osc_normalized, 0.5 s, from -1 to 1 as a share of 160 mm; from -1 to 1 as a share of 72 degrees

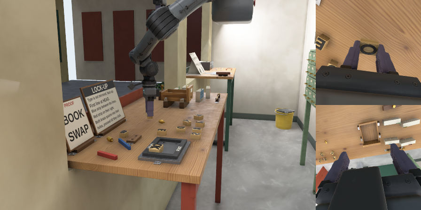R 447 -294 551, 0 0 -100, 0 -100 0, 94. L 351 235 72, 0 0 -100, 46 -89 0, 37. Base. Camera -73 1505 395, 28 -94 -21, -96 -29 -1

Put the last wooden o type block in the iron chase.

[0.000, 0.000, 0.000, 0.000, 0.000, 0.000, -1.00, -0.221, 0.784, -0.007, 0.001, -0.005, 0.371, 1.00, 0.000, 0.000, 0.000]
